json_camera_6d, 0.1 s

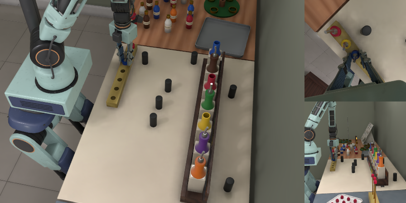R -113 -181 1531, 0 63 78, 83 43 -36, 30. Base. Camera 1903, 0 -63 -77
{"arm": {"position": [-0.113, -0.181, 1.531], "rotation": [0.561, -0.642, 0.523, 0.828, 0.434, -0.355], "gripper": 0.030}, "base": [0.000, 0.000, 0.000]}

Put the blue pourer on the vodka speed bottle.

{"arm": {"position": [-0.113, -0.185, 1.527], "rotation": [0.560, -0.642, 0.523, 0.828, 0.434, -0.354], "gripper": 0.000}, "base": [0.000, 0.000, 0.000]}
